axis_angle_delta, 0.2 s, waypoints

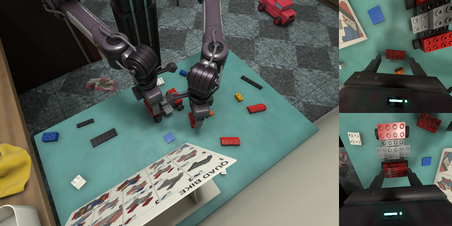R 296 -164 76, 1 -1 -100, 100 -1 1, 63. L 405 -47 43, 0 0 -100, -91 41 0, 80. Base. Camera 627 -283 644, -41 24 -88, 54 84 -2

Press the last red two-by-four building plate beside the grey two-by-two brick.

right position: -0.1 0.4 -0.2; rotation: 0.48 -0.01 -0.88 1.0; gripper: 5.2
left position: 0.0 0.0 0.0
base: 0.0 0.0 0.0
